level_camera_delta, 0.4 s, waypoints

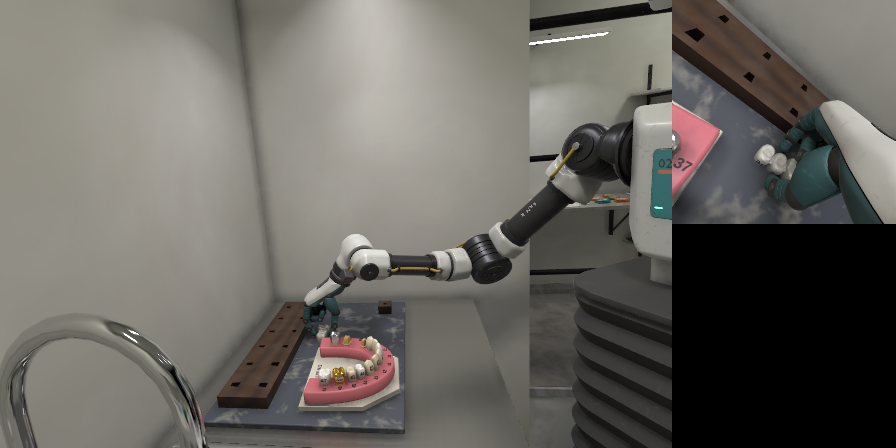R -77 454 938, 0 100 0, -99 0 13, 18, tips 15 24 124, 15 70 126, 6 43 74, -10 40 66, -22 39 60. Base. Camera 486, -2 19 98, 100 9 0

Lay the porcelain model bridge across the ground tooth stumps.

R500500500500500500488t500508500i500490500m500500500r500500500l500500500 B500500500
